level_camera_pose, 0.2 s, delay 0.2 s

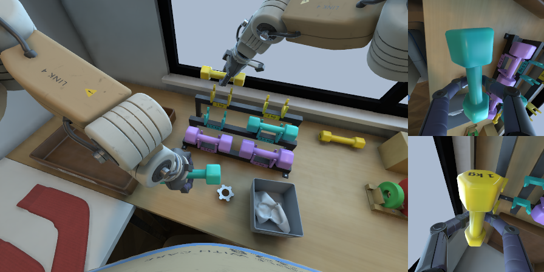R 69 352 545, -24 81 54, -28 47 -84, 14, tips 0 -15 145, 0 16 146. L -39 449 211, 22 92 33, 2 -34 94, 14, tips 0 14 146, 0 -17 146. Base. Head 0 52. Camera 597, 0 79 61, 100 0 0
R517588386476581554472547416014t500500500i500500500 L490612303522592533502466594014t500500500i500500500 B500500500 E500500

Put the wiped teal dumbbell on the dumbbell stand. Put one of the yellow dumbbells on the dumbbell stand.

R518600386477581554472547417000t500528484i500456470 L490611303522592533502466594000t500475488i500547463
